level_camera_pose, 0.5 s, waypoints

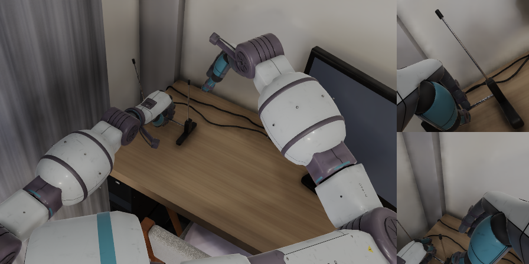R 96 688 890, -45 88 13, 31 1 95, 40, tips 21 28 153, 30 88 154, 5 90 154. L -20 901 957, 25 85 47, -39 53 -75, 1, tips 22 -46 153, 30 -67 155, 6 -68 154. Camera 944, 6 71 70, 100 -9 0
R524672472455588513531501595040t500500500i500500500m500500500 L495725489525585547461553425001t500500500i500500500m500500500

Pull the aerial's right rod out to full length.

R539670458454588513531502595042t500499501i500501501m500500501 L496719481525584548462554425000t501486496i500510496m500504498
